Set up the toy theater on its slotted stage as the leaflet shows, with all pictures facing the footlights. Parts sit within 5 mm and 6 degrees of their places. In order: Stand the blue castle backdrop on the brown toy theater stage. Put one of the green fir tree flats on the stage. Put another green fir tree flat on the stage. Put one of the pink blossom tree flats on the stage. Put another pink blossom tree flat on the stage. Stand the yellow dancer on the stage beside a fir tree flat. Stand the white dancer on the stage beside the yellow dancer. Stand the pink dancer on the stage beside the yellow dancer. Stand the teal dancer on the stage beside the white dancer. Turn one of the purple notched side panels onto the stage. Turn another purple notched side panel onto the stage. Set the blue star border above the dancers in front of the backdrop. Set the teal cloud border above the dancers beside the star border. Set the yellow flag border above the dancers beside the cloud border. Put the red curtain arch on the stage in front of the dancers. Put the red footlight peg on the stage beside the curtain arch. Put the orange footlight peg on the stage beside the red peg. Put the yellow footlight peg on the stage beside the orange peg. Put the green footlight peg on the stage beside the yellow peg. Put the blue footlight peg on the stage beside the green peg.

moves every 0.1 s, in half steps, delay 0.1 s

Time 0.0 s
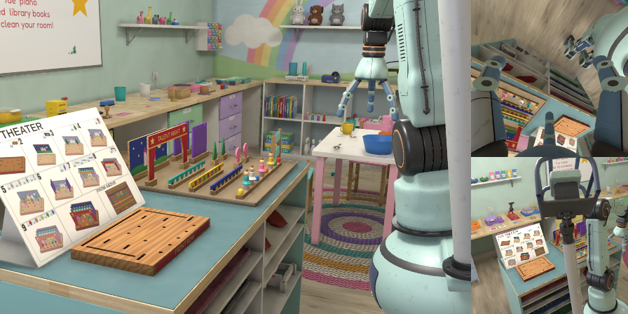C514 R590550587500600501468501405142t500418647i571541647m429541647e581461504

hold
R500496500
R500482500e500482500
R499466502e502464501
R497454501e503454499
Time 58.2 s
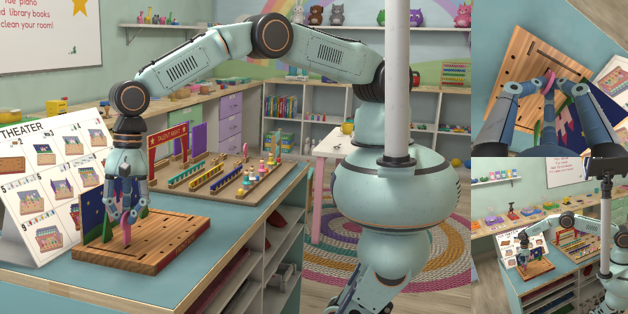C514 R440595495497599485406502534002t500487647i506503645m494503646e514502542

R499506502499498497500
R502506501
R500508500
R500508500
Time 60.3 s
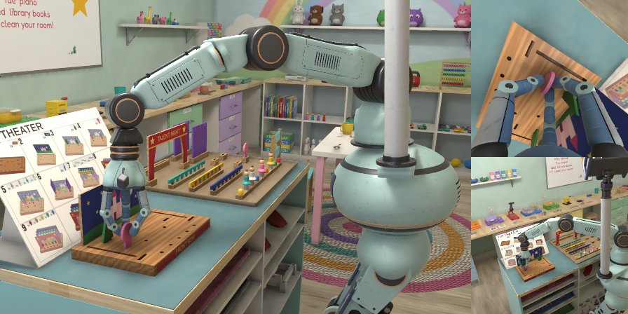C514 R440601496500599484406505533018t500479647i513507645m487507646e512509543

hold
R500492500t500502500
R500476500
R502458505
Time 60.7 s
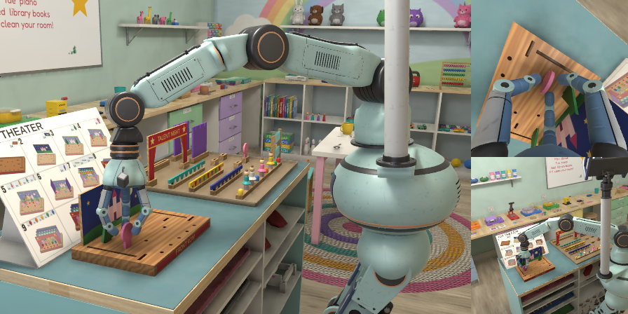C514 R440600496500599484406505533031t500476647i520512646m480512647e512508543

R505442513
R513442536
R525454568
R533472591503500499500
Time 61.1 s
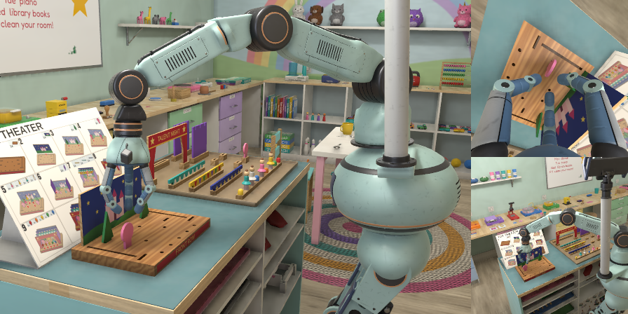C514 R442589501500599484406505533031t500476647i520512646m480512647e514498546

R535488600
R536496603503500499500
R536498603503500499500
R537500601
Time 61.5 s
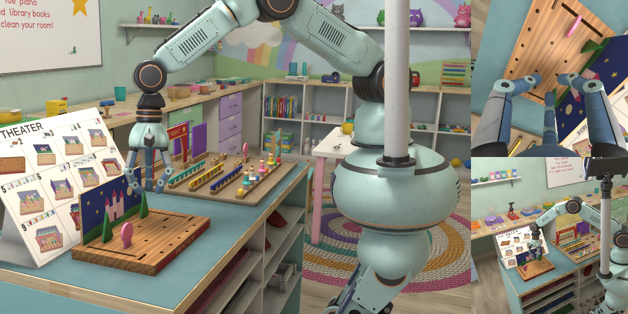C514 R449586523499599485406504533031t500476647i520512646m480512647e519481557

R536502603504500500500
R534500602
R534500602
R537500601505500498500
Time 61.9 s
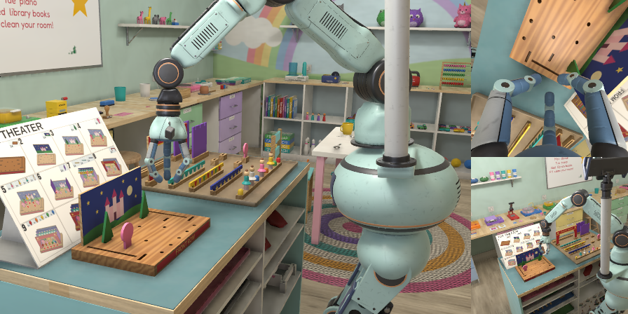C514 R457586546499599487406503533031t500476647i520512646m480512647e523471569

R536500603
R535500600
R534500602504502500500
R536500603
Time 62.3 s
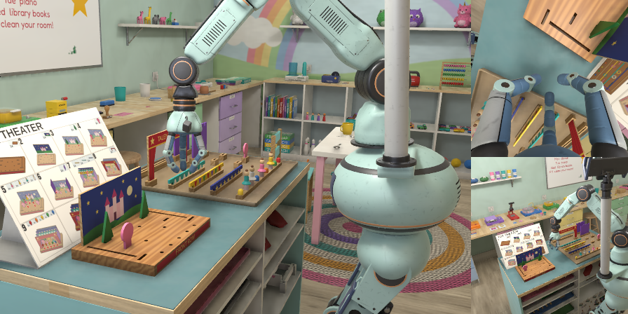C514 R465587569499599489406503534031t500476647i520512646m480512647e527465579

R535500600504500500500
R534500602504500500500
R536500603
R535500600504500500500
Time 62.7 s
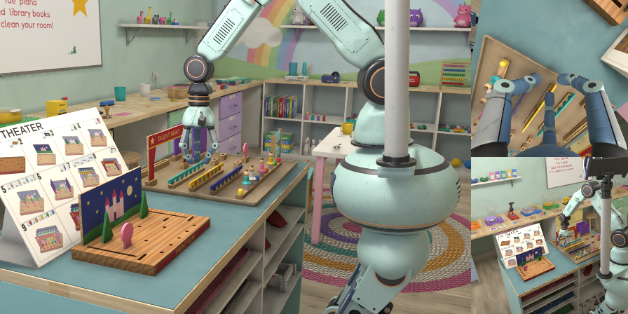C514 R472587591499600491406502534031t500476647i520512646m480512647e531461589

R534500602
R534500602505500498500
R536500603
R536500603504500500500
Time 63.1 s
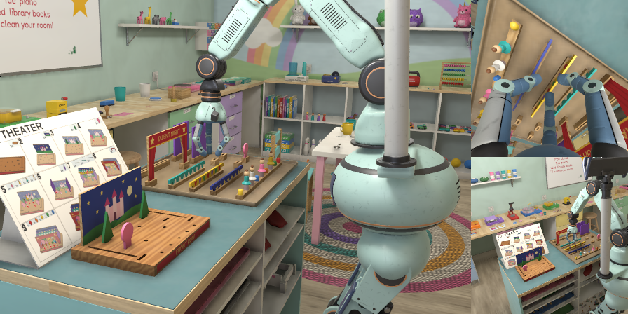C514 R480587614499600494406502534031t500476647i520512646m480512647e535459599

R535500600
R533498599504502500500
R532500601504502500500
R534500602504500500500
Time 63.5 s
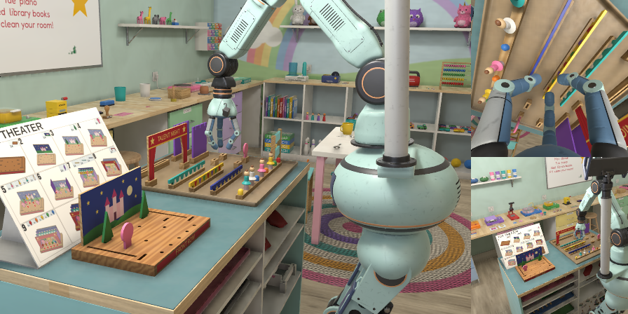C514 R488586637499600496406500535031t500476647i520512646m480512647e539460609

R534500602504500500500
R535500600
R536498603504500500500
R536500603
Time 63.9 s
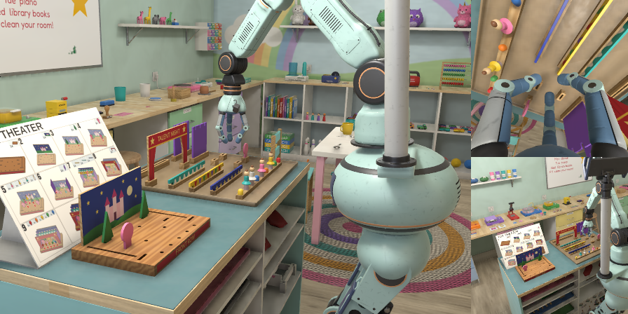C514 R495586659499600498406500535031t500476647i520512646m480512647e542462620

R535500600
R531500599503500499500
R529502593504500500500
R527510579
